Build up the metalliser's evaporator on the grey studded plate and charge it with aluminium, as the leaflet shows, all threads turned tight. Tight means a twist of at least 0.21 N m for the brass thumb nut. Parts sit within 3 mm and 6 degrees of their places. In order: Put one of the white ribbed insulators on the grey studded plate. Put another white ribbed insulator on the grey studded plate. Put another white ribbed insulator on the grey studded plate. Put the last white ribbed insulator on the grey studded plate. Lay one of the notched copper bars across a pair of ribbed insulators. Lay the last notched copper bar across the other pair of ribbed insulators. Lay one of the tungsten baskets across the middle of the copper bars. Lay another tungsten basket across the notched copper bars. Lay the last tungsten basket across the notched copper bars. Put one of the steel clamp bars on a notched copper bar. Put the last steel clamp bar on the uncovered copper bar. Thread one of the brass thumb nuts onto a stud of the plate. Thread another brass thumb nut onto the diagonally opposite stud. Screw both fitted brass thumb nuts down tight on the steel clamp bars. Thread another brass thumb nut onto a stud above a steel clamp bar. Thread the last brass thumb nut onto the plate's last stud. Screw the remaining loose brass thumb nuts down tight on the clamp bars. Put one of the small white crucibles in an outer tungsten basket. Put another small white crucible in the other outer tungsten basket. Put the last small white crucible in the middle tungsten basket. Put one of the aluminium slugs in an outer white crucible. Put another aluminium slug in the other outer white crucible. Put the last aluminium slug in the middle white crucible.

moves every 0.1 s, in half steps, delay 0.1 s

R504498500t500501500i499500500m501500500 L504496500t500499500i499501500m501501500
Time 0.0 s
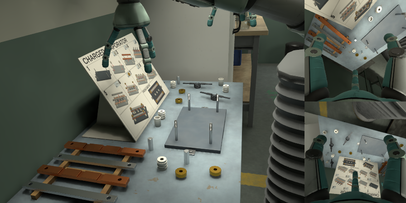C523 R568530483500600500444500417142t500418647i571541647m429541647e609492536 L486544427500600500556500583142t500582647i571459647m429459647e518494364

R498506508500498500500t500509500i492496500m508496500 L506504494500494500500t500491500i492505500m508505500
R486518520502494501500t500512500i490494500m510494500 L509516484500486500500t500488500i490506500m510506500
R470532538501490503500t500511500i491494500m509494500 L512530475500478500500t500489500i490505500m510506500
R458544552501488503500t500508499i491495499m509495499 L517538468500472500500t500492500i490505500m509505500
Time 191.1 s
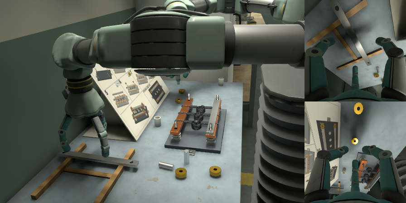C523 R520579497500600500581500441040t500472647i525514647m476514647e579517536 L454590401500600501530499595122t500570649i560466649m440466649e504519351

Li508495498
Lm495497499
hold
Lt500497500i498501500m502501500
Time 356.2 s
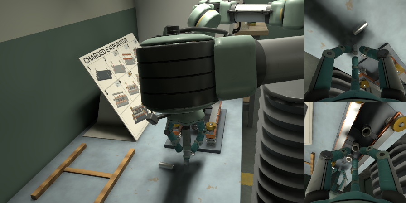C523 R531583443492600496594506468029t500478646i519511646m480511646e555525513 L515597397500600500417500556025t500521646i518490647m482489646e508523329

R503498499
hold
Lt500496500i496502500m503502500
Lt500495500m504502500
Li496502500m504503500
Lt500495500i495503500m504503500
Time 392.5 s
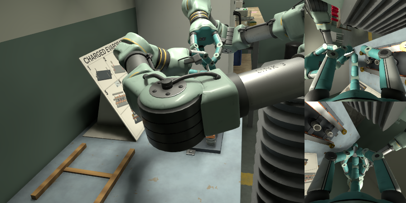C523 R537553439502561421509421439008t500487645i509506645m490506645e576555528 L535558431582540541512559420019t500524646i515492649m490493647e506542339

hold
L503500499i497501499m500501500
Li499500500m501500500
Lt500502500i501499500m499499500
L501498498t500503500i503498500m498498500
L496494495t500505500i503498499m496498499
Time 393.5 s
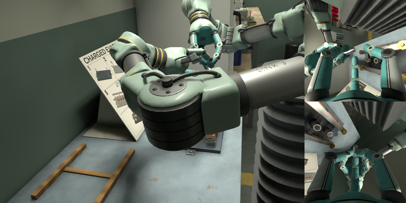C523 R537552439502561421509421439008t500487645i509506645m490506645e576555528 L532557430582540541512559420037t500530647i523487647m481488647e506541338

L459476478t500496500
L462478478i499500499
L467480481
L480486486
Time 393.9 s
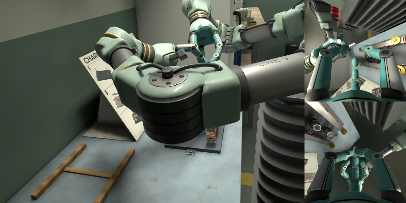C523 R537552439502561421509421439008t500487645i509506645m490506645e576555528 L525553426582540541512559420036t500526646i523487647m478487647e506538337

hold
hold
hold
R509500519513502501500 L500498484496504514500t500502500i502499500m498499500
R514502539528504500500 L499500467491506527500
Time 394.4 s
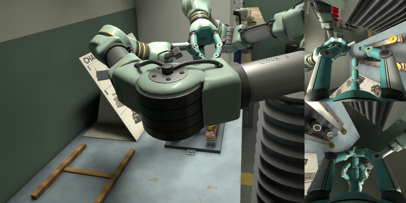C523 R537552439502561421509421439008t500487645i509506645m490506645e576555528 L523552425582540541512559420036t500526646i523487646m478487647e506536337

R519502555539504500500 L499500455487508539500
R520502556542502499500 L500502453486510540500
R518504557542502499500 L500502453487510541500
R518504557542504499500 L498502452487510541500
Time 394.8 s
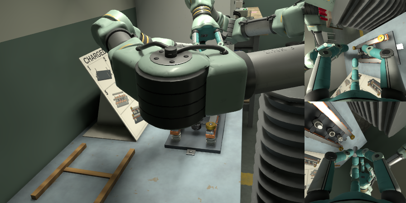C523 R540554448500576435507435425008t500487645i509506645m490506645e577546533 L522553418574558535497554416040t500528646i524486646m476486647e506529333

R518506557542504499500 L498502452486510540500
R519504555544504500500 L500502453486510540500
R519506555544504500500 L501502454487510539500
R517504554542504499500 L501502454487510539500
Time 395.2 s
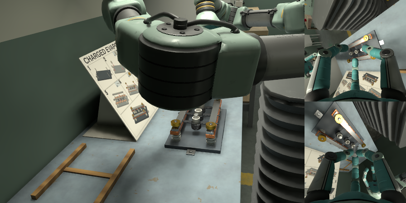C523 R542556459500590456505456410008t500487645i509506645m490506645e579534536 L521555410559577525480544413040t500528646i524486646m476486647e508520328

R519506555543504498500t500518490m520487486 L500502453487510539500
R516506556543502498500 L499504455486510540500
R518506557542502499500 L499504455487510541500
R516506551539504500500 L500504453487510541500
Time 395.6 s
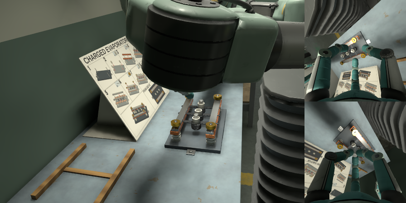C523 R545557470500598481503481402008t500487645i509506645m490506645e580524537 L520556401540590516465531411040t500528646i524486646m476486647e510513324

R514502536528502500500 L500504453487510539500
L501504454487510539500
L501504454487508539500
L500504456487508539500
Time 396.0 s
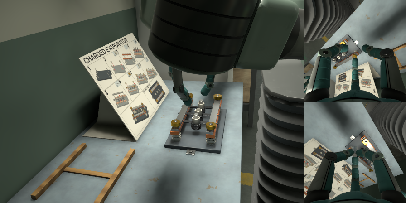C523 R547558477500600499501499400008t500487645i509506645m490506645e581517537 L519557393517598506454514412040t500528646i524486646m476486647e513507319

L499502469491506527500
hold
L502498497
hold
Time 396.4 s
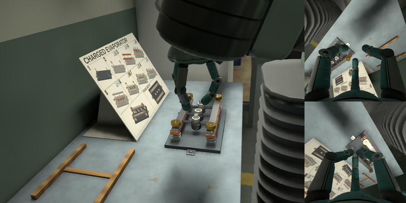C523 R547558477500600499502499400008t500487645i509506645m490506645e581517536 L518558387500600500450500414040t500528646i524486646m476486647e516503316

hold
R493508477502496501500
R482516452503492502500
R467528422503488502500
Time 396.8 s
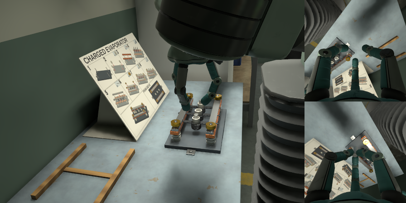C523 R547559477500600499502499400008t500487645i509506645m490506645e580517536 L518558387500600500450500414040t500528646i524486646m476486647e516503317

R456534405505486503500
R453538395505484503500
R454540394505482503500
R458540401503482502500
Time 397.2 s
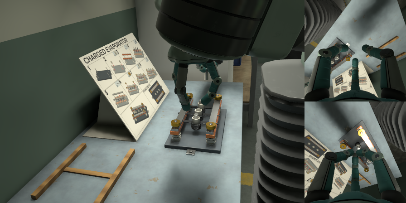C523 R539565462498600503510503401008t500487645i509506645m490506645e565519524 L518558387500600500450500414040t500528646i524486646m476486647e516503317

R463544413503484502500
R473546435503490502500
R483546458i481487487
R493540480
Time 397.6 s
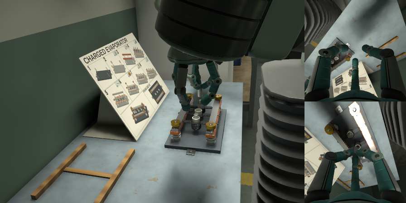C523 R532573446497600505520506402008t500487645i509506645m490506645e552523510 L518558387500600500450500414040t500528646i524486646m476486647e516503317

R499530495499498502500
R502518501
hold
hold
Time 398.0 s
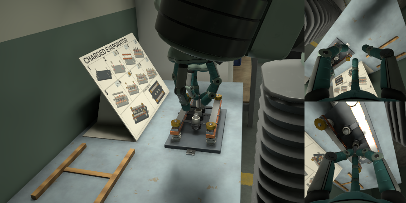C523 R531579443497600505521506402008t500487645i510506645m490506645e550527507 L518558387500600500450500414040t500528646i524486646m476486647e516503317

R503496502
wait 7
R503498502
hold
hold
R502498501499500497500
R499498502497500494500
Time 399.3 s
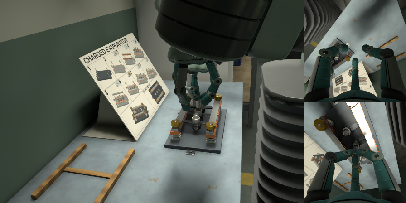C523 R531579443497600505521506402008t500487645i510506645m490506645e551527508 L518558387500600500450500414040t500528646i524486646m476486647e516503317

R497500501496500491500
R499502502
R502506501
R504508500
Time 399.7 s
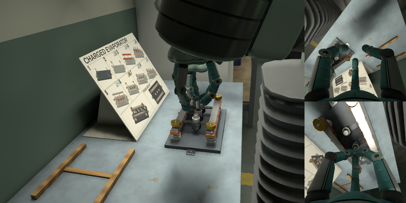C523 R530580443501600504521503402008t500487645i510506645m490506645e551528508 L518558387500600500450500414040t500528646i524486646m476486647e516503317

R504510500
R503510499
R502510501
R502510501
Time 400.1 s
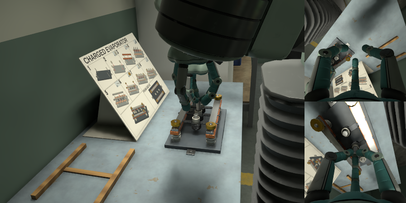C523 R531582443501600504521503402008t500487645i510506645m490506645e551529508 L518558387500600500450500414040t500528646i524486646m476486647e516503317

R502510501
R502510501
R503510499
R504510500t500519489i480488486
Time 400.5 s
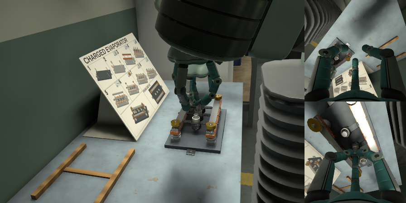C523 R530584443501600504521503402008t500487645i510506645m490506645e551531508 L518558387500600500450500414040t500528646i524486646m476486647e516503317

R504510500
R503510502
R503510502
R502510501
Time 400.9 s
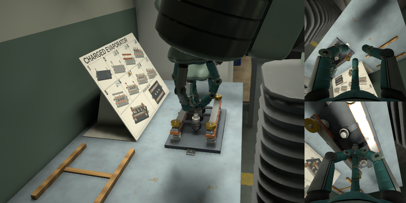C523 R531586443501600504521503402008t500487645i509506645m490506645e551533508 L518558387500600500450500414040t500528646i524486646m476486647e516503317

R503508499
hold
hold
hold
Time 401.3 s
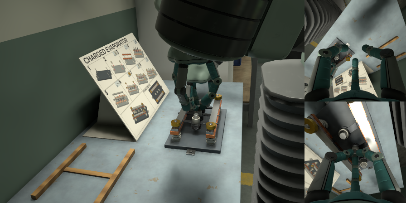C523 R531588443501600504521503402008t500487645i509506645m490506645e551534508 L518558387500600500450500414040t500528646i524486646m476486647e516503317

Rt500514492i485491490m515490490 L503498476500494500500t500504500i504498500m496498500
R503496502t500505497i495497497m505496497 L503498451500486500500t500513500i511493500m489494500
R502494501t500499500i501500500m499500500 L502502422500480500500t500521500i518490500m482490500
R503488499t500498500i502501500m498501500 L502508413499478502500t500521500i518489500m482489500e547514421
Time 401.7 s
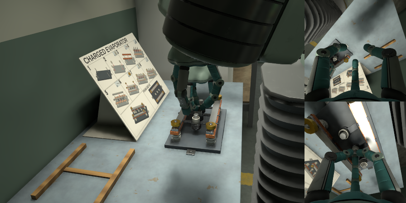C523 R531588443501600504521503402009t500486646i510506646m489506645e551534508 L518558382500600500454500411054t500536647i530483647m470483647e517504313

R503476499t500497500i503501500m498502500 L503520425497482501500
R502462501t500496500i503502500m497502500 L504530446498486499500t500506500
R503444502t500487500i512507500m489507500 L502532473
R502430504t500480501i519511501m482510501 L502528489
